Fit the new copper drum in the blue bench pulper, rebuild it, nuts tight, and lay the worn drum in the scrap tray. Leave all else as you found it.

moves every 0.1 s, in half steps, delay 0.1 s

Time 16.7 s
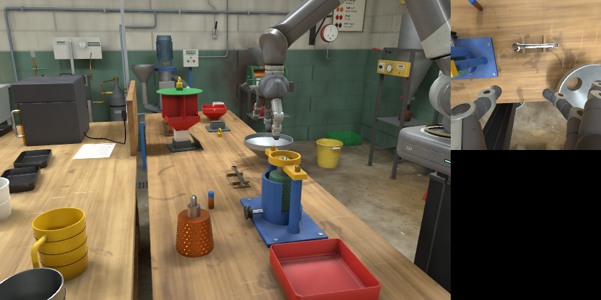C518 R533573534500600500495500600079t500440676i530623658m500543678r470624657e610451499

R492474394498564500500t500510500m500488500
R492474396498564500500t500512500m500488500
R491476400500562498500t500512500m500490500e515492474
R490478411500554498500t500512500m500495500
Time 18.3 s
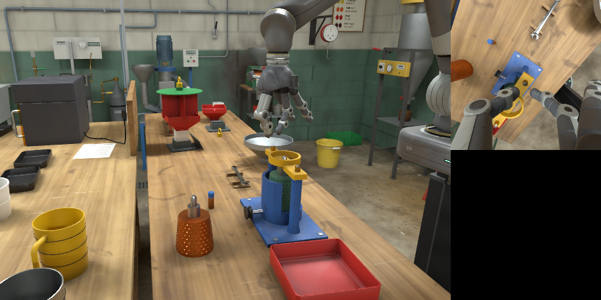C518 R530563493500600500573500568016t500477675i530619662m500515676r470623658e617447485

R498510500t500498502i500508493r500503497
R498522500i500505496r500505496
R498534500i500503497r500505496
R500540500r500505496
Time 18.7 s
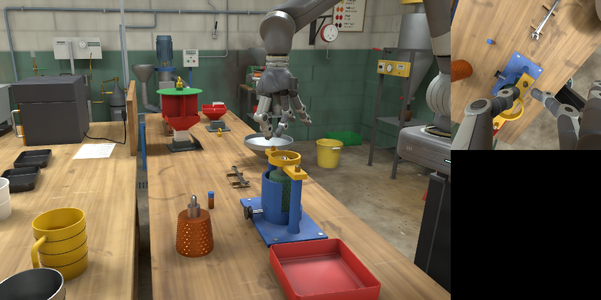C518 R529566493500600500573500568021t500476676i530624658m500521678r470621661e614448484

R500536500
R500526500
R502514500r500501499
hold
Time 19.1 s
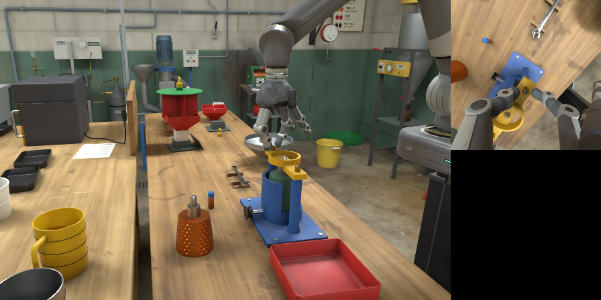C518 R530573493500600500573499568022t500476676i530624657m500521678r470623658e611449484

hold
Rt500504500m500496500
Rt500505500m500495500
Rt500505500m500495500
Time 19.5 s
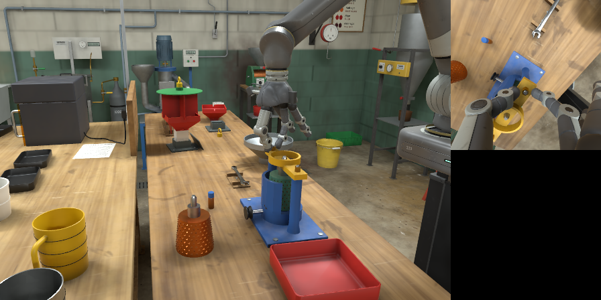C518 R530573493500600500573500568019t500478676i530624657m500519678r470623658e611449484

Rt500505500m500495500
Rt500505500m500495500
Rt500501500m500495500
Rt500504498i500499501m500494497r500501499
Rt500508496i500493506m500488494r500497502
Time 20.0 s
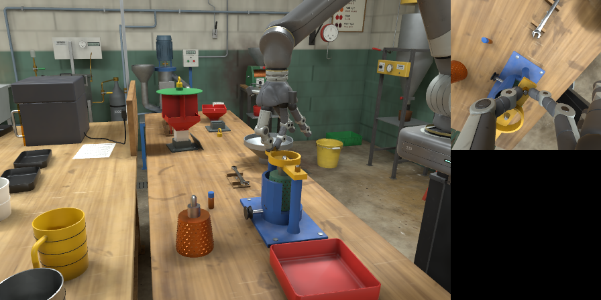C518 R530573493500600500573500568010t500482676i530624657m500515679r470623658e611449484

Rt500512495m500483492r500493506
Ri500492506r500491507
Ri500492506r500493505
Ri500492506r500494504
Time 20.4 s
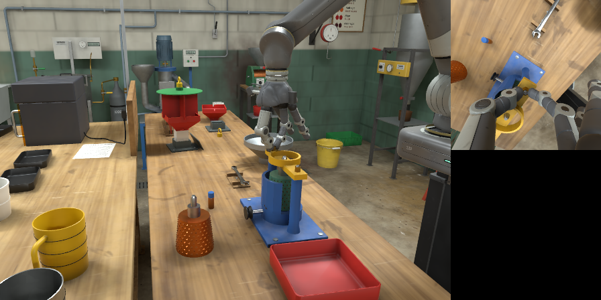C518 R530573493500600500573500568007t500483675i530616664m500514678r470614666e611449484

Ri500492505r500493504
R500500500500492500500i500492505r500493504
R498500500500456500500i500492505r500493504
R498500500500418500500i500492505r500492504
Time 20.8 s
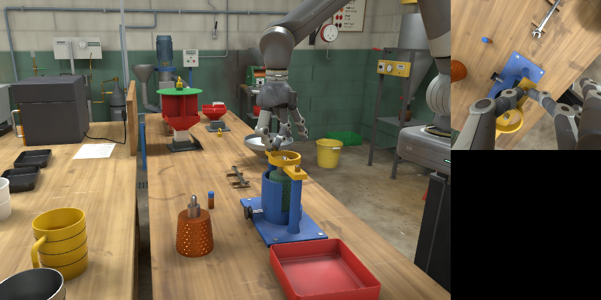C518 R530573493500600500568500573007t500483675i530607670m500514678r470606671e611449485

R498500500500400500500i500492504m500483493
R498498500500398500500r500494503
R498498500498398500500i500496502r500495502
R498500500500398500500i500496501
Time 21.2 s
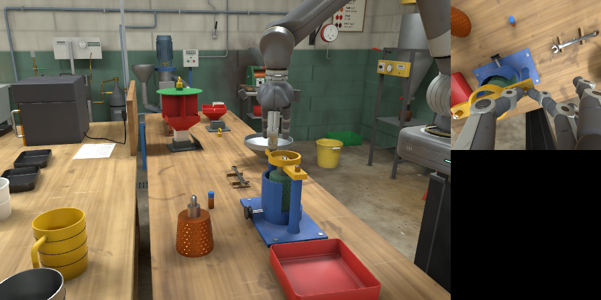C518 R529573493500600500501500600007t500483675i530598675m500514678r470598675e611449488

R498500500500398500500
R498500500500398500500
R498500500500398500500
R498500500500398500500e500502520
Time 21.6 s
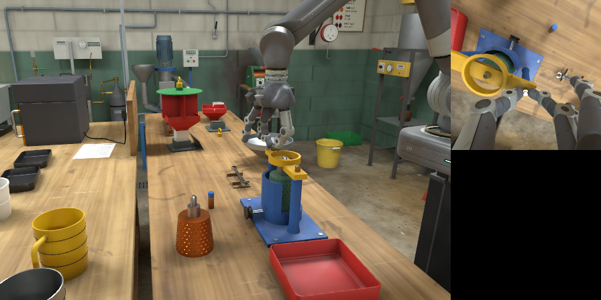C518 R529573493500600500437500578007t500483675i530594676m500514678r470595676e611449490

R498500500500398500500
R498500500500398500500
R498500498500398500500
R498500500500398500500
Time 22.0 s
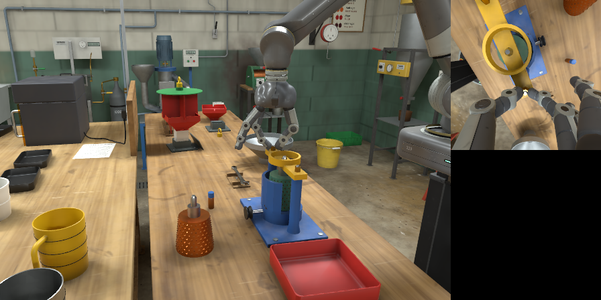C518 R529573493500600500401500510007t500483675i530594676m500513678r470595676e612449493

R500500500500398500500
R500500500500404500500t500508497m500488495
R498500500500440500500t500503499m500496498
R498498500t500499500m500501500
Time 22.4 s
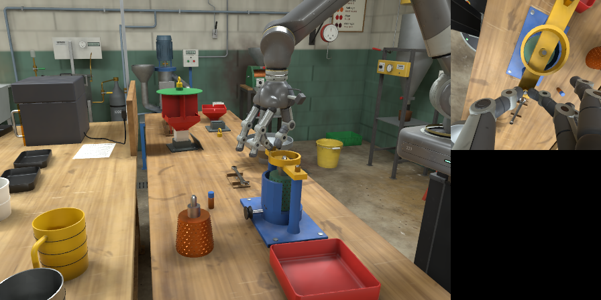C518 R529573492500600500421500438007t500483676i530594676m500513678r470595676e612449496

R498496500t500498500m500502500
R500496500500508500500t500497500m500503500
R500498500500544500500t500496500m500504500
R500500500500584500500t500495500i500513493m500506500r500514493
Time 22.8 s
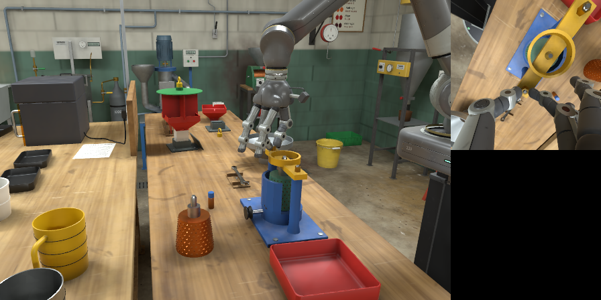C518 R529572492500600500426500433012t500480676i530594676m500515678r470595676e612449496

R500500500500600500500t500497500i500517491r500520489
R500500500500602500500i500522487r500520488
R500498500500602500500r500516489
R500498500500602500500i500510493r500511491e499500494
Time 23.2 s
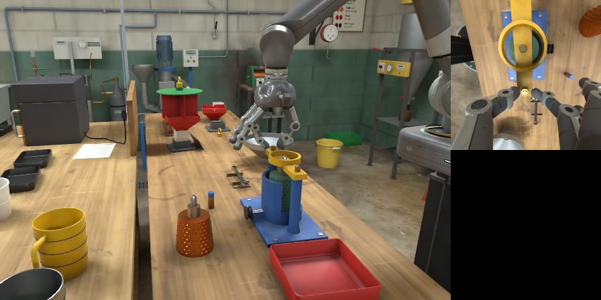C518 R529572492500600500400500507021t500476676i530614665m500521678r470615665e612449492

R500500500500602500500i500508494
R500502502500602500500i500506495r500504497
R502500500500602500500
R502500500500602500500
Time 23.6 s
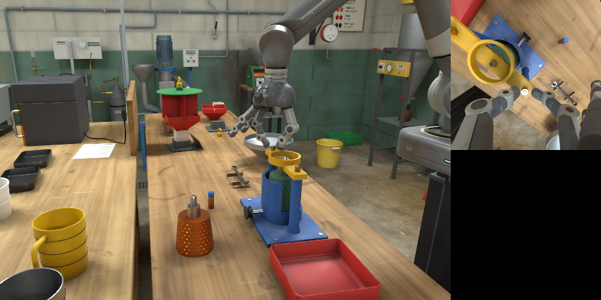C518 R529572493500600500434500575022t500476676i530623658m500521678r470624657e612449490

R502500500500602500500i500501499
R500500500500602500500
R500500500500600500500
R500500500500602500500t500504500m500496500
